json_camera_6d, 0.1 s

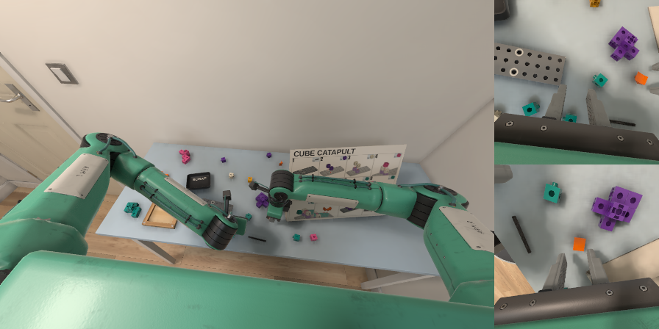R 101 195 692, -1 64 77, 28 -73 62, 32. L -47 203 671, 11 14 98, 98 18 -13, 32. Base. Head 6 50. Camera 1487, 0 -64 -77
{"right": {"position": [0.101, 0.195, 0.692], "rotation": [-0.961, -0.220, 0.167, 0.276, -0.733, 0.622], "gripper": 0.032}, "left": {"position": [-0.047, 0.203, 0.671], "rotation": [0.192, -0.975, 0.116, 0.975, 0.176, -0.134], "gripper": 0.032}, "base": [0.000, 0.000, 0.000], "head": [0.108, 0.873]}

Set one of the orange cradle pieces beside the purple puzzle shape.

{"right": {"position": [0.101, 0.202, 0.708], "rotation": [-0.962, -0.215, 0.167, 0.272, -0.737, 0.619], "gripper": 0.032}, "left": {"position": [-0.047, 0.203, 0.671], "rotation": [0.192, -0.975, 0.115, 0.975, 0.177, -0.134], "gripper": 0.032}, "base": [0.000, 0.000, 0.000], "head": [0.108, 0.873]}
